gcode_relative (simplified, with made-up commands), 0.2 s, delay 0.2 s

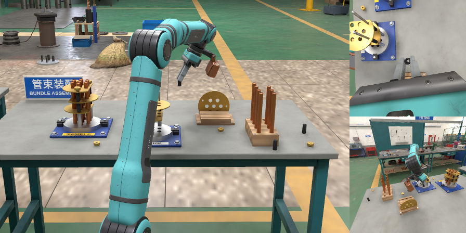R 652 -404 198, 8 46 -88, 99 -16 0, 15. Base. Camera -1176 277 680, 89 -32 -32, -34 -94 0

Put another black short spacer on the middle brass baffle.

G91 G1 X-28.4 Y34.4 Z12.7 A0.0 B0.0 C0.0 S0.0
